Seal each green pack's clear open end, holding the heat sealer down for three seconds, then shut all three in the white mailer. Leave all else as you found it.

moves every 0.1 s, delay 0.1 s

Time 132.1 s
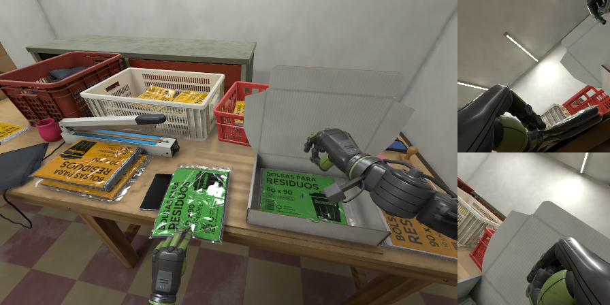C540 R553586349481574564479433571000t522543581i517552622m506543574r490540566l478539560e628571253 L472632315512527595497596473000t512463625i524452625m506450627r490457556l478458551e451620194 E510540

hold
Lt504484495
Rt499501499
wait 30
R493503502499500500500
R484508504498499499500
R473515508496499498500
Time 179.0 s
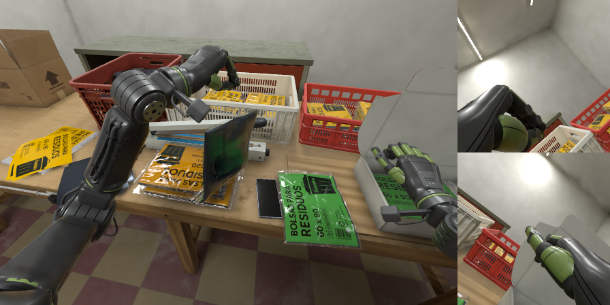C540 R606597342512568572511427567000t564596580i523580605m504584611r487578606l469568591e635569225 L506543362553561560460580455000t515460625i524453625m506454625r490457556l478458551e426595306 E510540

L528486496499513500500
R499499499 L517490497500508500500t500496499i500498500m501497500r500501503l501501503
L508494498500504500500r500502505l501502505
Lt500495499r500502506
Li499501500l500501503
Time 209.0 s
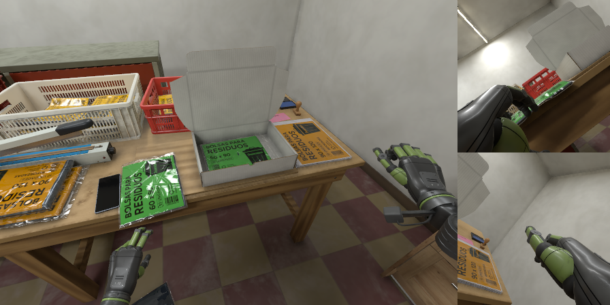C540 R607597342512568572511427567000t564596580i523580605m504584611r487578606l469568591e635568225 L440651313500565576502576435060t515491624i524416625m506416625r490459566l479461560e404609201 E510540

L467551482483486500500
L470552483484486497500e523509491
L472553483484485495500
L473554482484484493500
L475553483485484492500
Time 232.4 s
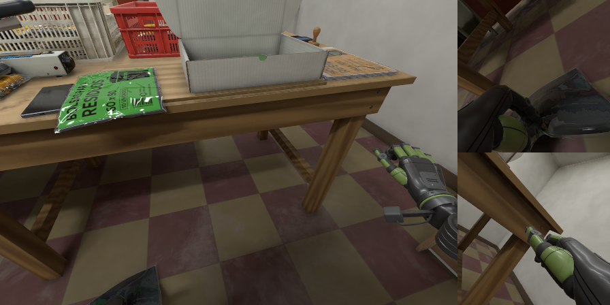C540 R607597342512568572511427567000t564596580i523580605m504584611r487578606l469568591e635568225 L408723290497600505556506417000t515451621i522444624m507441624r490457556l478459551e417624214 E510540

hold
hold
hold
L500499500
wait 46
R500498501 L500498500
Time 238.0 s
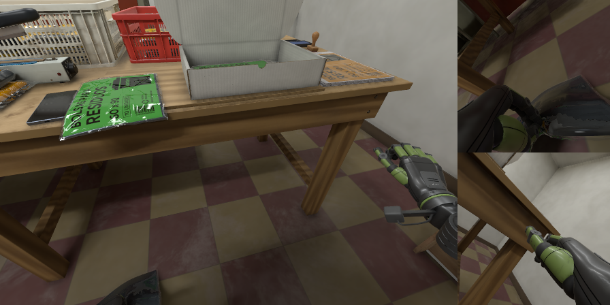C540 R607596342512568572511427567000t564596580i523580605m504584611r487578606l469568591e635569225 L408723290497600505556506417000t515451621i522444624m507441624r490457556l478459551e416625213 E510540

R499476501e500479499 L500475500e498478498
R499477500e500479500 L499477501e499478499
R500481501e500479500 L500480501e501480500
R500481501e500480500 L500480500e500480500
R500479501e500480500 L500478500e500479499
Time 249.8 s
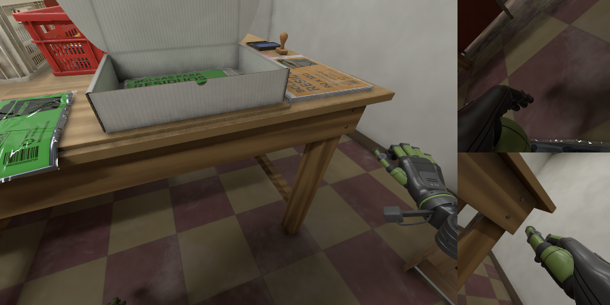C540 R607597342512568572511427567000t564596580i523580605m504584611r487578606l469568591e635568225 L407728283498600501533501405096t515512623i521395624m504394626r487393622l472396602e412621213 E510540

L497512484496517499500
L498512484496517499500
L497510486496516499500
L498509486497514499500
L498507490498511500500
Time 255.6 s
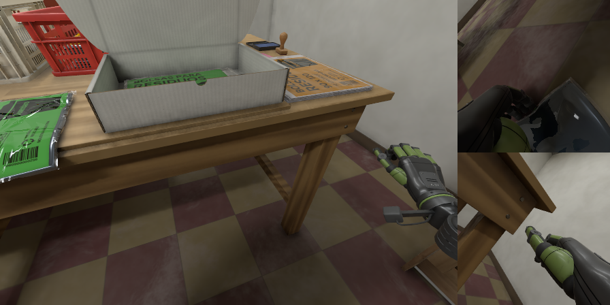C540 R607597342512568572511427567000t564596580i523580605m504584611r487578606l469568591e635568225 L404745270499600497489497401082t515507624i521413625m504408625r488414622l472412610e422630225 E510540

L499504492t500484502i500509500m501500500l500499499
L499504492t501474502i499513500m501503501
L500503492t501473501i499516499m500505500
L500503491m500507500
L500504492t501483499i500512499m500508500r500504500l500502500
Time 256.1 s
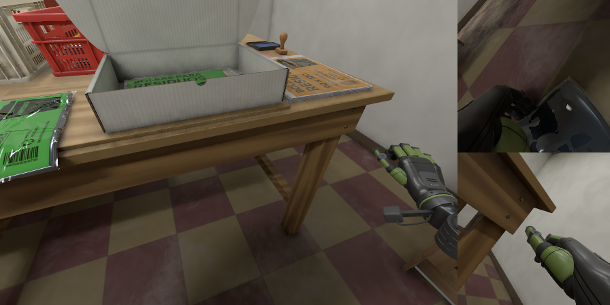C540 R607597342512568572511427567000t564596580i523580605m504584611r487578606l469568591e635568225 L404745268500600497489497401065t515493626i521418625m504408625r488414622l472414609e422629224 E510540

L500503494t501485498i500511499m500510500r500507500l500505500
L500503493t501485497i500512499m500512500r500509500l500507500
L500503493t501485496i500512498m500515499r500512500l500510500
L500503494t501491498i500510499m500513500r500512500l500511500
L500503494t500497499i500506500m500510500r500511500l500510500
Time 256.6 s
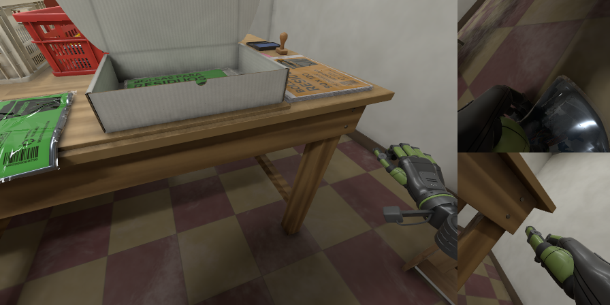C540 R607597342512568572511427567000t564596580i523580605m504584611r487578606l469568591e635568225 L404745266499600496489496401040t515479624i521431624m504417625r488422622l472422609e423629223 E510540

Lt499500500m500507500r500508500l500507500
Lt500501500r500506499l500505500
Lm500505500r500505499l500504500
Lt500500501l500504500
Lr500504500
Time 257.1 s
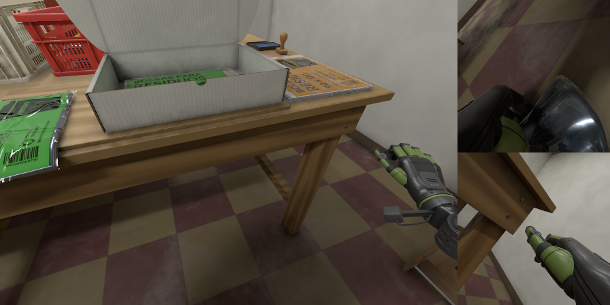C540 R607597342512568572511427567000t564596580i523580605m504584611r487578606l469568591e635568225 L404745266500600497489497401035t515480624i521434625m504428624r488433622l472432609e423629223 E510540

Lt500499500i500503500
Lr500504500l500502500
Lm500501500l500502500
hold
hold
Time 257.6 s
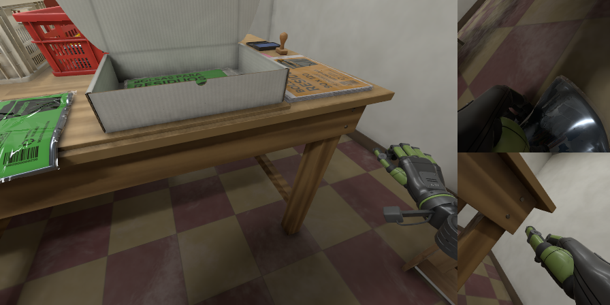C540 R607597342512568572511427567000t564596580i523580605m504584611r487578606l469568591e635568225 L404745266500600497489497401036t515483624i520434625m504430625r487436622l472435609e423629223 E510540

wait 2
Lt500496500i500504500
L500503495t500491499i500506499m500502500
L500502494t501486498i500508498m500503500
L499502493t501484497i500510497m500504499r500502499l500502500
L499501494t501486497i500510497r500503499
L500501495t501488498i500508499m500503500r500504499l500503500
L500501496l500503500
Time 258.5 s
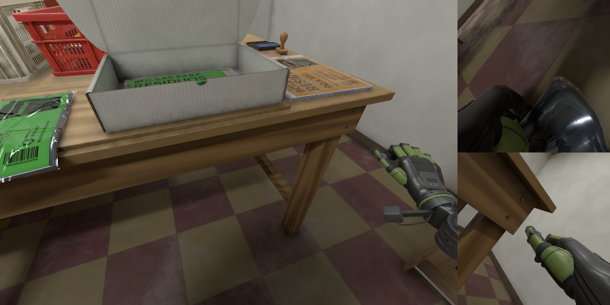C540 R607597342512568572511427567000t564596580i523580605m504584611r487578606l469568591e635568225 L404745264499600496489496401021t515474623i520441624m504433624r487438622l472436609e423629222 E510540

L500500497i500505499m500503500r500503500l500504500
L500501496t501491498i500506499m500504500r500504500l500505500
L500501497i500506499r500504500
L500501497t501492498i500506499m500503500r500504500l500504500
Lt501492498i500506498m500503499r500504500l500504500
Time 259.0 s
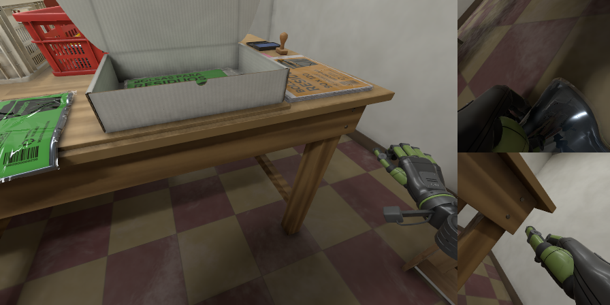C540 R607597342512568572511427567000t564596580i523580605m504584611r487578606l469568591e635568225 L404745262499600496488496401011t515468623i521445624m504438624r487442622l473440610e423629222 E510540

L500501498t501492498i500506498l500504500
Lt501492498i500506498m500502500r500503500l499504499
hold
Lt501492498i499506498m500502500r500502499l499503499
Lr500502499
L500501499t501491498i499506499r500502499l500503500
Li500507499m500501500r500502500
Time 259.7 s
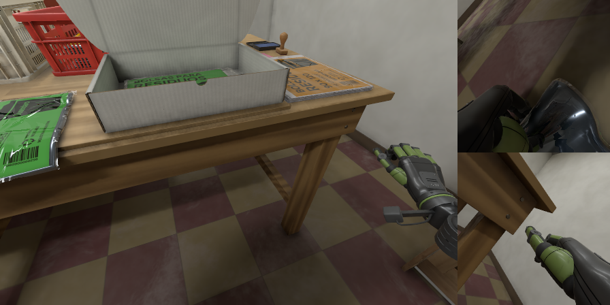C540 R607597342512568572511427567000t564596580i523580605m504584611r487578606l469568591e635568225 L404745262499600496488496401006t515466623i520448624m504442624r487446622l473444609e423629221 E510540

Li500507498m500501500
Lt501489497i500507498m500502500r501503500l500503500
Lm500502500
Li500507497r500503500l499503500
Lt501489497i499508497m500502500
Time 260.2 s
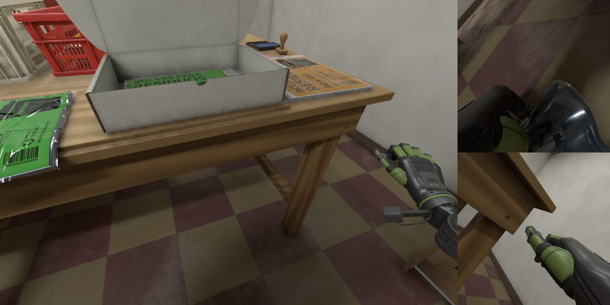C540 R607597342512568572511427567000t564596580i523580605m504584611r487578606l469568591e635568225 L403745262499600496488496401003t515465623i521449625m504444624r488448622l473446610e423629221 E510540

Lr500503499l499503499
hold
Lt501489497i500508497
Lm500501500
Lt501488497i500509497r500502500
Ll500502500
Lm500501500
Lt501487496m500502500
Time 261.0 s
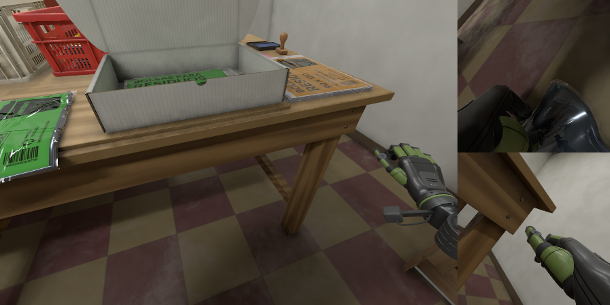C540 R607597342512568572511427567000t564596580i523580605m504584611r487578606l469568591e635568225 L403745262499600496489496401002t516465624i521450625m504446624r487451622l473449609e423629221 E510540

Li499509497
hold
L501501498i499510496m500502499
L501499499t501486496
L501496499i498510496m501503499
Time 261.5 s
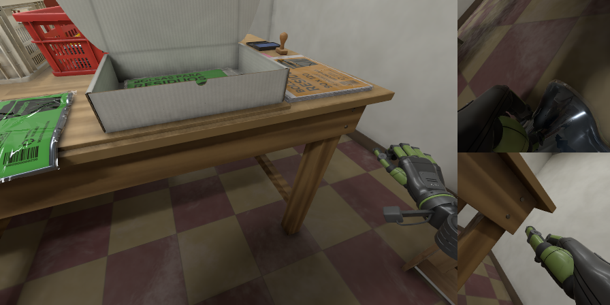C540 R607597342512568572511427567000t564596580i523580605m504584611r487578606l469568591e635568225 L403745262499600496488496401001t516465624i522450626m504447624r487452622l473450609e423629221 E510540

L500493499
L499489499
L498486499501499500500
L497481498502498500500
L496477496503498500500
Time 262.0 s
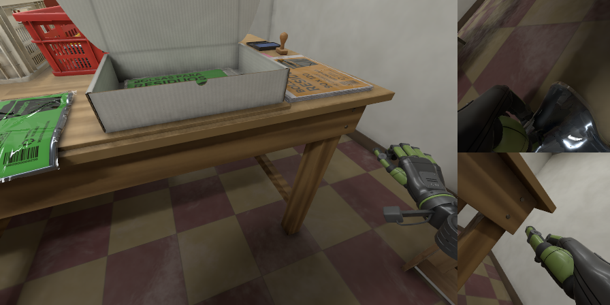C540 R607597342512568572511427567000t564596580i523580605m504584611r487578606l469568591e635568225 L403740261499600496489496401001t515464624i521449626m505447625r487452622l473450609e421626214 E510540

L496474495504498499500
L495473496505498499500
L494472496505497500500
L493472495505496500500
L491471495505494500500
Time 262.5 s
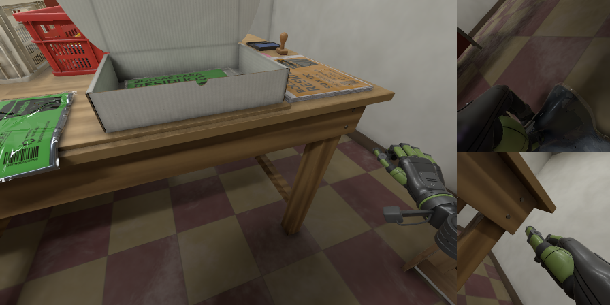C540 R607597342512568572511427567000t564596580i523580605m504584611r487578606l469568591e635568225 L401725259500600504494504400001t515464624i521450626m505447625r487452622l473450609e417617200 E510540

L488470495506493500500
L487471496506493500500
L487472496506493500500
L490478497505493500500
L492484498504495500500
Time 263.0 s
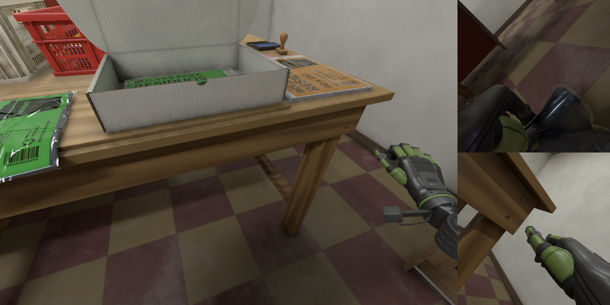C540 R607597342512568572511427567000t564596580i523580605m504584611r487578606l469568591e635568225 L395710257499599514507514401001t515464624i521450626m505447625r487452622l473450609e420608189 E510540

L496491499
hold
hold
hold
hold
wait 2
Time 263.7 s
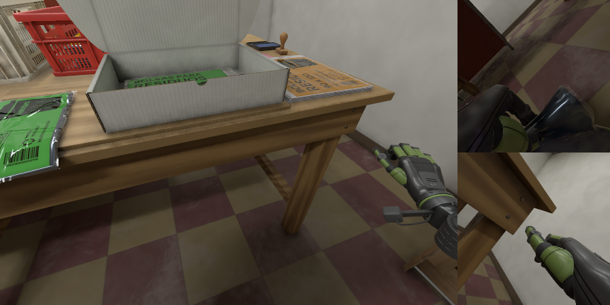C540 R607597342512568572511427567000t564596580i523580605m504584611r487578606l469568591e635568225 L394707257499599517510517402001t515464624i521450626m505447625r487452622l473450609e421607186 E510540

hold
hold
hold
hold
hold
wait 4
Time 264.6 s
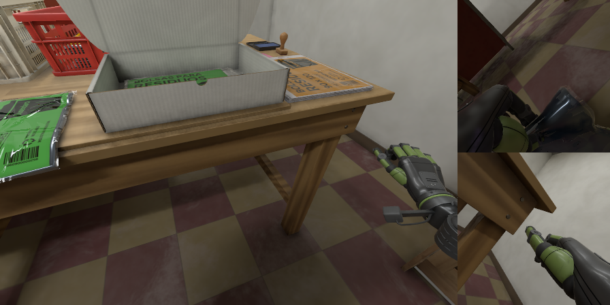C540 R607597342512568572511427567000t564596580i523580605m504584611r487578606l469568591e635568225 L394707257499599517510517402001t515464624i521450625m505447625r487452622l473450609e421607186 E510540

hold
hold
Lt502486495
Li499510496
hold
hold
Lt502485495i498510496
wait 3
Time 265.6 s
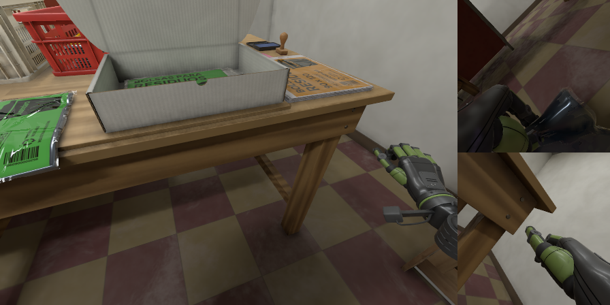C540 R607597342512568572511427567000t564596580i523580605m504584611r487578606l469568591e635568225 L394707257499599517510517402000t514465624i522451625m505448624r487452622l473450609e421607186 E510540

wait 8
Lm500503499
hold
hold
hold
hold
hold
hold
hold
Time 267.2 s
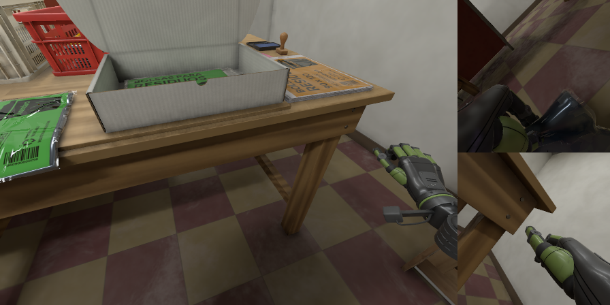C540 R607597342512568572511427567000t564596580i523580605m504584611r487578606l469568591e635568225 L394707257499599517510517402001t514465624i522451625m505448625r487452622l473451609e421607186 E510540

hold
hold
hold
hold
hold
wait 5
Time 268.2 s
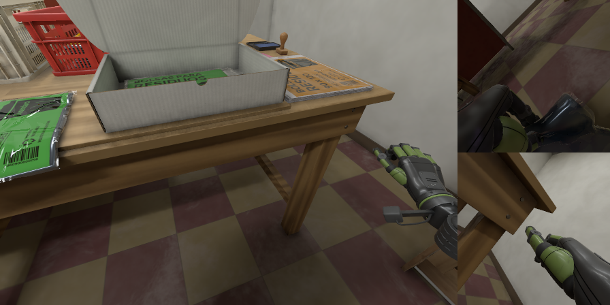C540 R607597342512568572511427567000t564596580i523580605m504584611r487578606l469568591e635568225 L394707257499599517510517402000t513465624i522451625m505448624r487452622l473451609e421607186 E510540

hold
hold
hold
hold
hold
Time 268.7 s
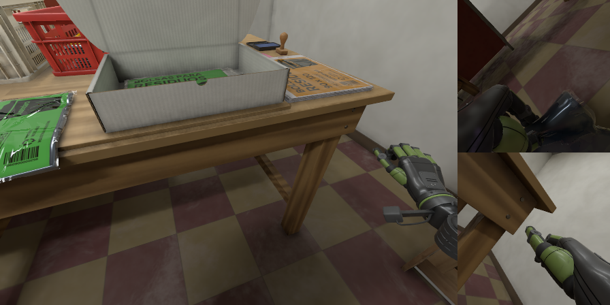C540 R607597342512568572511427567000t564596580i523580605m504584611r487578606l469568591e635568225 L394707257499599517510517402000t513465624i522451625m505449624r487452622l473451609e421607186 E510540

hold
hold
hold
hold
hold
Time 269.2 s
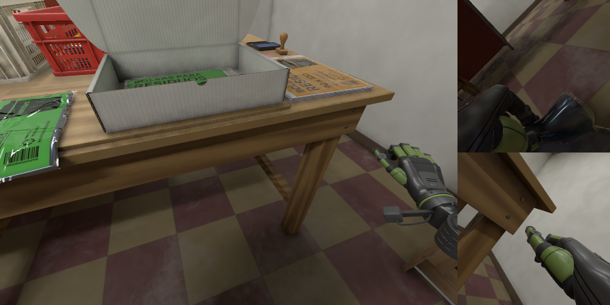C540 R607597342512568572511427567000t564596580i523580605m504584611r487578606l469568591e635568225 L394707257499599517510517402000t513465624i522451625m505448624r487452622l473451609e421607186 E510540

hold
hold
hold
hold
hold
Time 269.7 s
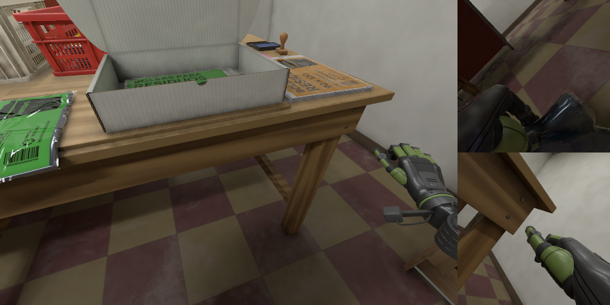C540 R607597342512568572511427567000t564596580i523580605m504584611r487578606l469568591e635568225 L394707257499599517510517402000t513465624i522451625m505449624r487452622l473451609e421607186 E510540

hold
hold
hold
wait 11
L501503503499501500500
L502509506498502500500
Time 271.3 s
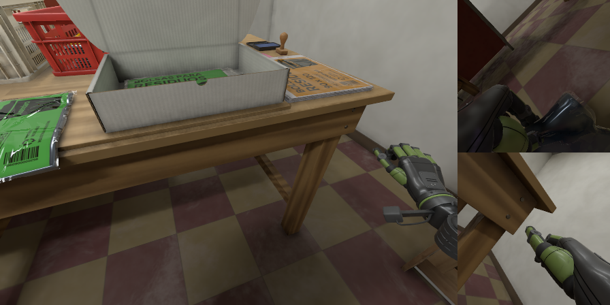C540 R607597342512568572511427567000t564596580i523580605m504584611r487578606l469568591e635568225 L394707257499599517510517402000t514465624i522451625m505449624r487452622l473451609e421607186 E510540

L505517510496504500500
L507523512494506500500
L509528516493508500500
L509529517493508500500e489517529
L509528518494506500500e493517529
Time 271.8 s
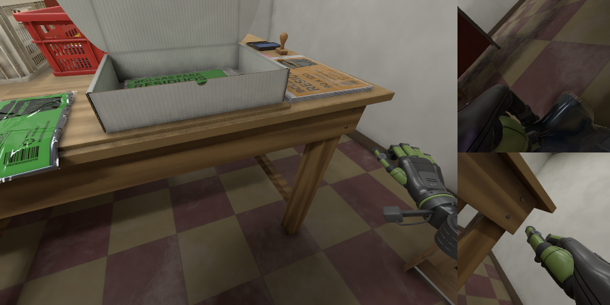C540 R607597342512568572511427567000t564596580i523580605m504584611r487578606l469568591e635568225 L397718262500600509501509400000t514465624i522451625m505449624r487452622l473451609e415612195 E510540

L510527518494505500500e493516530
L509525518494504500500
L509524519495503500500
L508522518495502501500
L508520516496502501500
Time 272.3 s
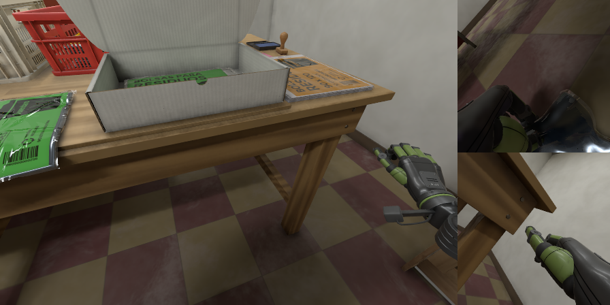C540 R607596342512568572511427567000t564596580i523580605m504584611r487578606l469568591e635568225 L401733271500600498492498400000t513465624i522451625m505449624r487452622l473451609e413621212 E510540

L505514512497502500500
L504509508498501500500
L501504505
hold
hold
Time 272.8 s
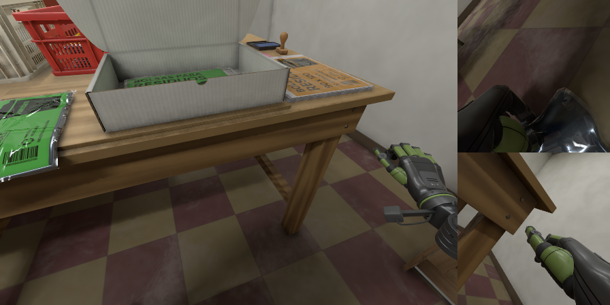C540 R607596342512568572511427567000t564596580i523580605m504584611r487578606l469568591e635568225 L403740277499600493489493401000t513465624i522451625m505449624r487452622l473450609e414626223 E510540

hold
Lt503484495i498508497
Lt502497500i500490502m499494501r500499500
Lt501525503i501460503m498469504r498481504l496492502
Lt500554495i501434492m499440496r497451501l490472502
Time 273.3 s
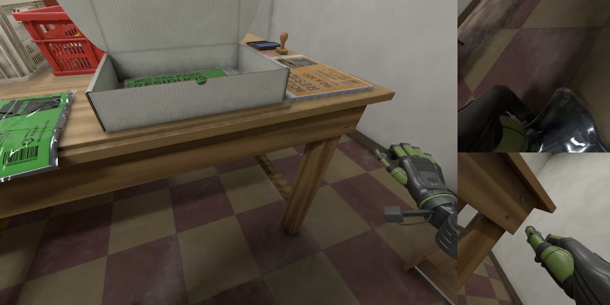C540 R607596342512568572511427567000t564596580i523580605m504584611r487578606l469568591e635568225 L403740277499600493489493401004t514466625i521447626m504446625r487451622l473450609e414625223 E510540

Lt501561486i500431481m500432485r499431488l492444490
Lt500547481i498455480m501454483r499438479l500439477
Lt499525485i499478485r503463481l505454474
Lt500511491m500492494
Lm500495496r503495496l503492492
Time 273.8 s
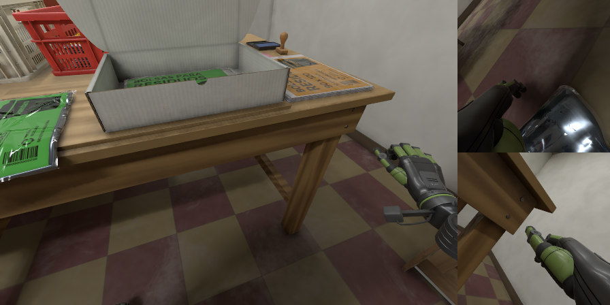C540 R607596342512568572511427567000t564596580i523580605m504584611r487578606l469568591e635568225 L403740277499600494489493401096t514533609i521372609m504374612r486372607l468380589e414625223 E510540

Ll501497496
Lt501501499l501498498
hold
hold
hold
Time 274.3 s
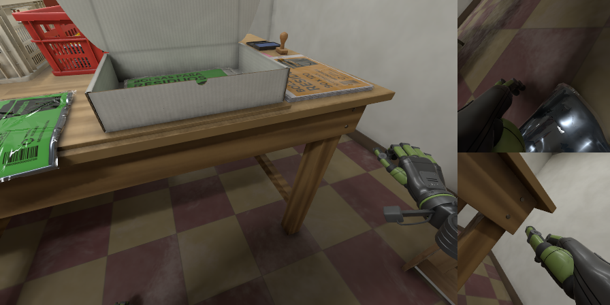C540 R607596342512568572511427567000t564596580i523580605m504584611r487578606l469568591e635568225 L403740277499600494489493401096t515536606i521370607m504370608r488369604l469375584e414626223 E510540

hold
hold
hold
hold
hold
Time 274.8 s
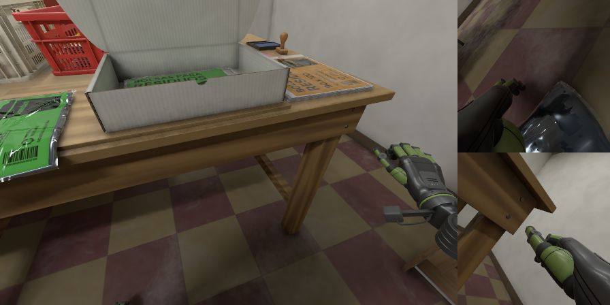C540 R607596342512568572511427567000t564596580i523580605m504584611r487578606l469568591e635568225 L403740277499600494489493401096t515536606i521370607m504370608r488369604l469375583e414626223 E510540

hold
hold
hold
L499501498500498500500
L497502495501495500500
L495504492501491499500
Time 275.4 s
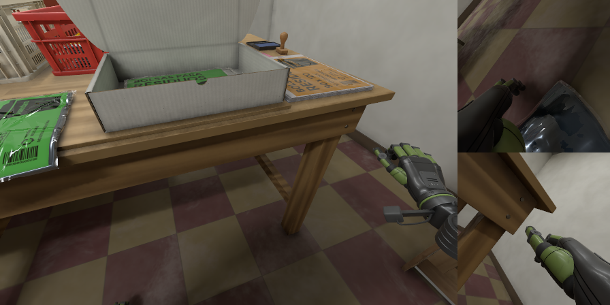C540 R607596342512568572511427567000t564596580i523580605m504584611r487578606l469568591e635568225 L403740277499600494491494401096t515536606i521370607m504370608r488369604l469375583e414626223 E510540

L493507490502488499500
L493508492502489500500
L496510493501492500500
L498510497
L501510499
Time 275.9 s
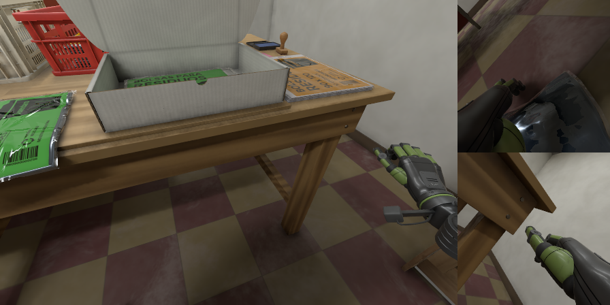C540 R607596342512568572511427567000t564596580i523580605m504584611r487578606l469568591e635568225 L400743273501600497508497400096t515536606i521370607m504370608r488369604l469375583e422629224 E510540

L500508500
L500505500
L500502500
hold
hold
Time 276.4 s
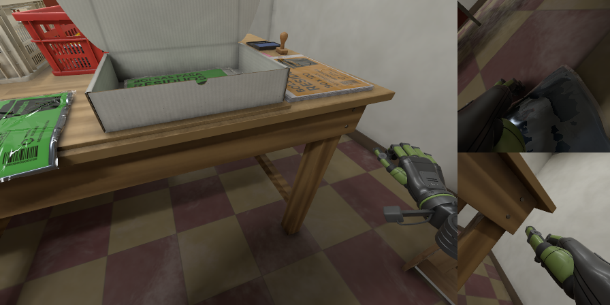C540 R607596342512568572511427567000t564596580i523580605m504584611r487578606l469568591e635568225 L400747272501600497509497400096t515536606i521370607m504370608r488369604l469375583e424631230 E510540

hold
L500500500
L500502500
hold
L500502500
L500502500
L500503500
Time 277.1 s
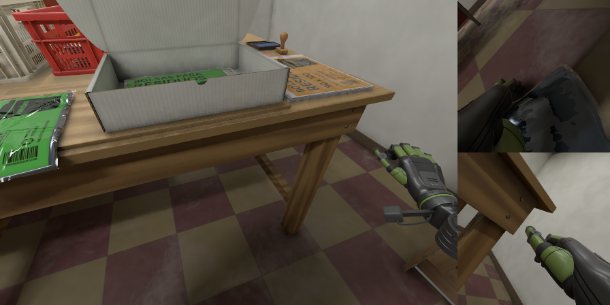C540 R607596342512568572511427567000t564596580i523580605m504584611r487578606l469568591e635568225 L400748272501600497509497400096t515537606i521370607m504370608r488369604l469375583e425632232 E510540

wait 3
Lt499499500
hold
hold
Lt499495506i500506505m500505505r500505504l501504505
L501499499t500495506
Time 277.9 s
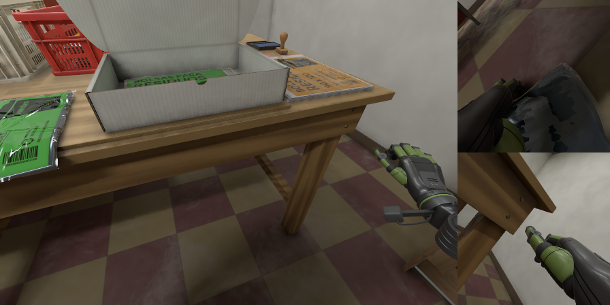C540 R607596342512568572511427567000t564596580i523580605m504584611r487578606l469568591e635568225 L400749272500600497509497400096t515537605i521370607m504370608r488369605l469375583e425632235 E510540

L501498497i500506505r500505504
L501498495t499496503i500506504m500507504r500504504l501505505
L501498494t499496503i500506504m500507505r500504504l501505505
L501498494t499496503i500505504m500506505r500505504
L501500494t500496503i500504503m500506504r500506504l501503503
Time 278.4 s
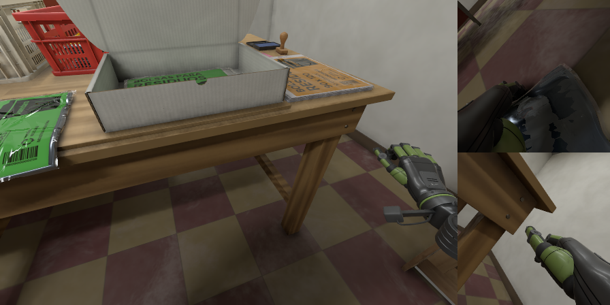C540 R607596342512568572511427567000t564596580i523580605m504584611r487578606l469568591e635568225 L400747271500600497509497400096t516531611i521380615m504375614r488376611l471383592e425631230 E510540

L501501494t500496502i500504503m500507504r500506504l500504504
L501501493t499496502i500506504m500508504r500506504l500504504
L501501492m500508504r500506504l500505504
L501502491i500506504m500508504r500506504l500505504
L501503491t500498501i500507504r500506504
